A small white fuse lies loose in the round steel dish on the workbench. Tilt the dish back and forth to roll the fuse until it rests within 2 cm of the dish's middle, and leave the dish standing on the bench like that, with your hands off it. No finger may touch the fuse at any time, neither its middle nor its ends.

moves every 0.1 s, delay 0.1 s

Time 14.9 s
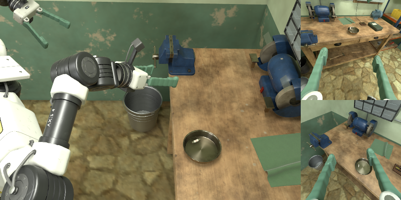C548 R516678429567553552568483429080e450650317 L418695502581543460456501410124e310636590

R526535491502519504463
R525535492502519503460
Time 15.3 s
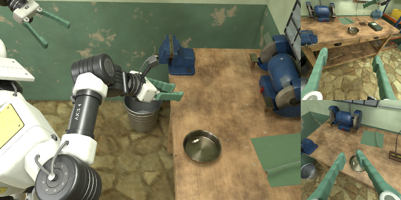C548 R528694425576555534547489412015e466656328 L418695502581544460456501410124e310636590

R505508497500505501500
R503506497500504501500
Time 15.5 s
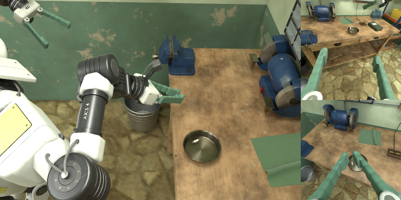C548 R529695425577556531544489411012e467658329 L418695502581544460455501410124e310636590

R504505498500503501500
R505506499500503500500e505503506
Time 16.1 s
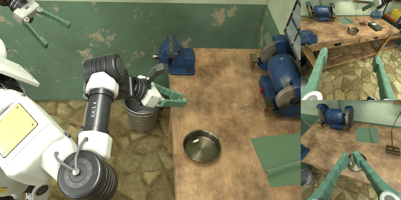C548 R532699424578557527538491408012e471661333 L418695502581543460455501410124e310636590

R504507497500503500500e501490503 Le500500499
R504506499500503500488e501489504
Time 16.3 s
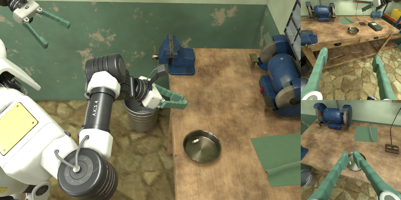C548 R533700423578557525536491407012e471659333 L418695502581543460455501410124e310636590

R505509499500504501500e502480507
R507511499501506501500e501468509
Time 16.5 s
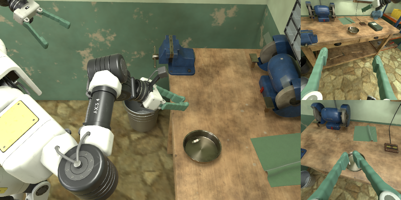C548 R533702423579557523534491406010e472657334 L418695502581543460456501410124e310636590

R508515498501507502500e502465513
R509516498501507502500e503468515
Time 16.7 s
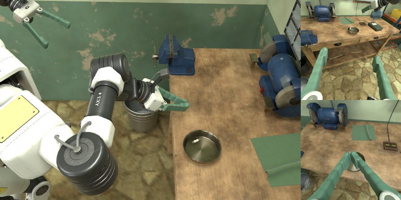C548 R536706422579558518527493404000e472646338 L418695502581543460456501410124e310636590

R509516498501507502500e504471517
R511519496501508502500e508475525
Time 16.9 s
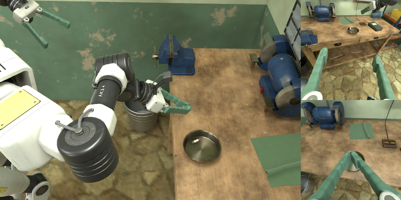C548 R537708422579559515524493403000e473643340 L418695502581543460456501410124e310636590

R513522496501510502500
R514525496502511503500
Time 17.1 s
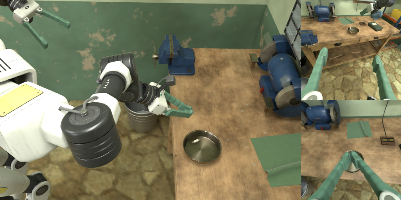C548 R541714421579560509515494401000e476634349 L418695502581543460456501410124e310636590

R515528495502513503500
R516531494502514503500
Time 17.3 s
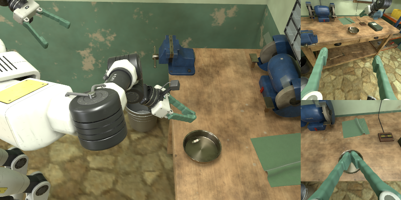C548 R543718420579562504508496400000e477633352 L418695502581543460456501410124e310636590

R517534494502515503500
R518537494502517504500
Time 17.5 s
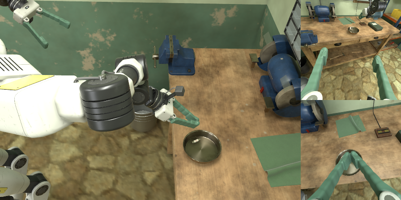C548 R547725419577563496497497400000e481631362 L418695502581544460456501410124e310636590

R518539494502518504500
R517539495502517504500
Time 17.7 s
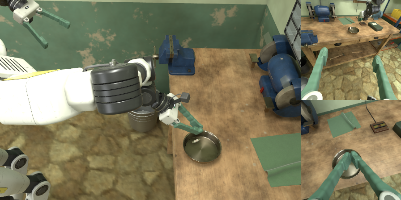C548 R551733417575565487484499401000e485631372 L418695502581544461456501410124e310636590

R514537495502516504500
R511533495502514503500
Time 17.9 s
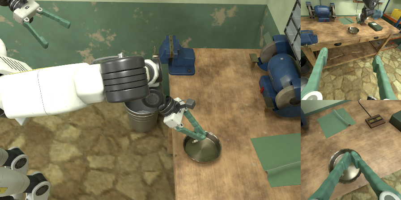C548 R555744416569568477469499405000e490636386 L418695502581544460456501410124e310636590

R506523497502510502500
R502510499
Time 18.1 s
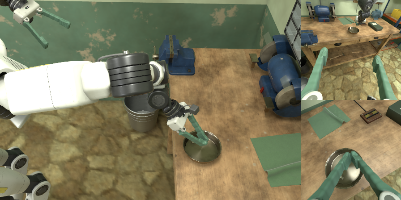C548 R557749415566570472461500408000e492640392 L418695502581544460456501410124e310636590

R500501500
hold
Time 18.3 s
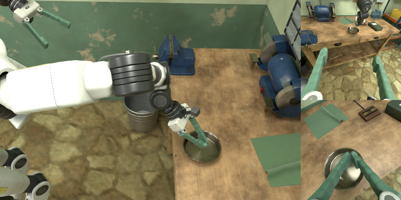C548 R557750415566570472460500408000e492640392 L418695502581544460456501410124e310636590

hold
hold
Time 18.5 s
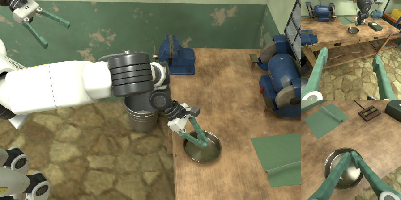C548 R557750415566570472460500408000e492640392 L418695502581543460456501410124e310636590

R512514495
R523527490
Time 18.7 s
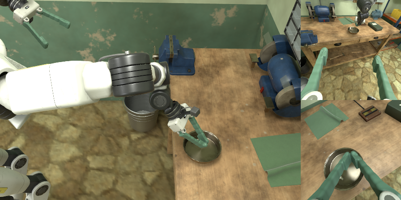C548 R557750415566570472460501408000e492640392 L418695502581543460456501410124e310636590

R524531489
R520526491
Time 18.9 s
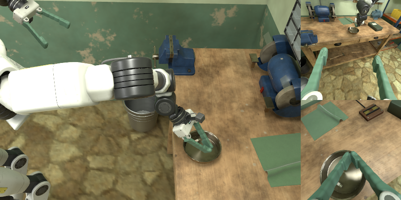C548 R564758412565570471460500408000e494646393 L418695502581543460456501410124e310636590

R514524487
R509519485
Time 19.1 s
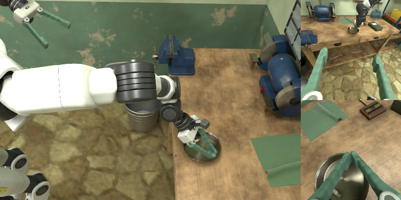C548 R567762411565570471460500408000e494648393 L418695502581544460456501410124e310636590

R500503498
R493487513
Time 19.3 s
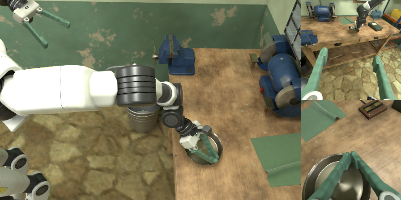C548 R568765408566570472460500408000e495651392 L418695502581543460456501410124e310636590

R493486515
R497494506499500501500
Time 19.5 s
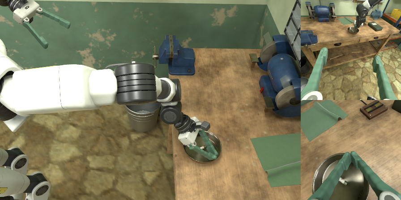C548 R566762411566570472460501408000e495649393 L418695501581543460455501410124e310636590

hold
R500500500500500500500
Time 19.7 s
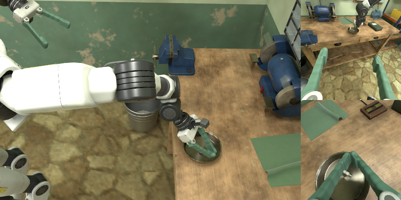C548 R566761412565570471460499408000e495648394 L418695502581543460455501410124e310636590

hold
R500500500
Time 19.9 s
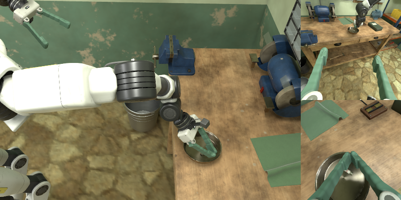C548 R566761412565570471460500408000e495648394 L418695502581543460455501410124e310636590

hold
hold
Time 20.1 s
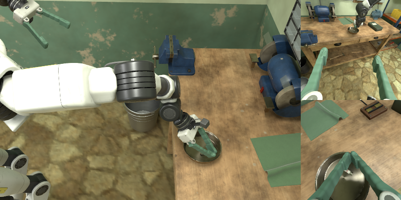C548 R566761412565570472460500408000e495648394 L418695502581543460455501410124e310636590

R496493506504502498500
R492486513508505496500
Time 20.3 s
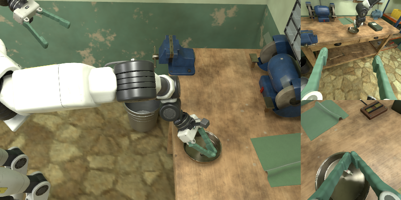C548 R566761412565570472460500408000e495648394 L418695502581543460455501410124e310636590

R489483520511506495500
R487485522512507494500
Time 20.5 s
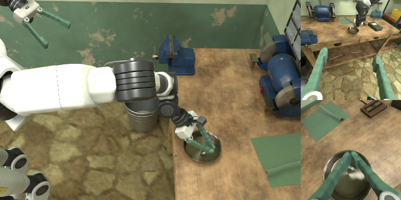C548 R564757416567570474456508410000e494646393 L418695502581543460455501410124e310636590

R486489525513507493500
R486493527513507493500
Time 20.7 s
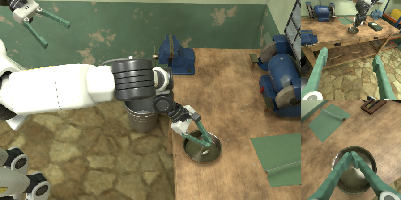C548 R561754421569569477453519414000e494645393 L418695502581543460455501410124e310636590

R485499527512508494500
R485503526512508494500
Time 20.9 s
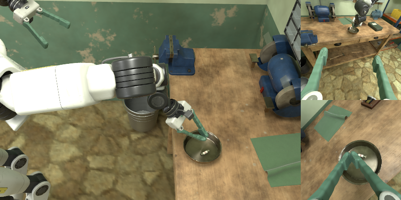C548 R558753427571567480449530419000e494645395 L418695502581543460455501410124e310636590

R486508522511506495500
R490512517509505496500
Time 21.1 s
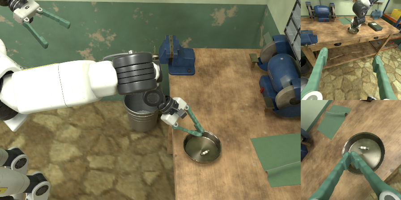C548 R554754432573566482447539425000e494646399 L418695502581543460455501410124e310636590

R495518509505503497500
R498523504502501499500
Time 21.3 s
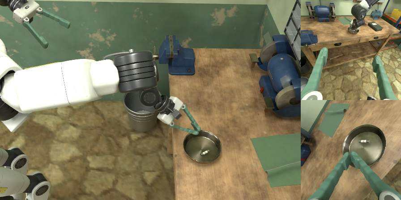C548 R552757435575565483445545429000e494648403 L418695502581543460456501410124e310636590

R495524509e502518514
R492520514e502522511
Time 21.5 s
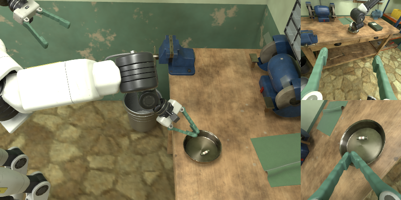C548 R552764437575564483445546430000e495653408 L418695502581543460456501410124e310636590

R499503501e503513488
R507485486
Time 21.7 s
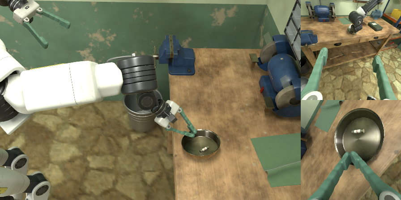C548 R550766439575564483445545430000e495656409 L418695502581543460455501410124e310636590

R502480486
R493482496
